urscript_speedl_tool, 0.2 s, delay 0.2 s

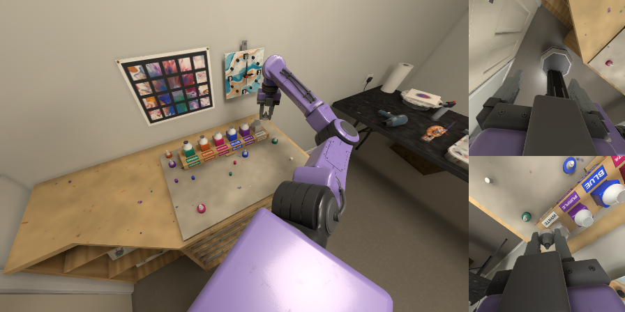R 147 430 633, 0 100 -1, -100 1 10, 31. L -368 250 -46, 0 100 0, 62 0 79, 94. Base. Head -52 48. Camera 1480, 0 75 66, 100 0 0

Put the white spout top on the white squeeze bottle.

speedl(in_tool([-0.076, 0.003, 0.026, 0.01, 0.01, -1.52]), a=5) # right
rq_move(199) # right
speedl(in_tool([0.000, 0.000, 0.000, 0.00, 0.00, 0.00]), a=5) # left
rq_move(0) # left
set_base([0.000, 0.000, 0.00])
set_head([0.00, 0.00])
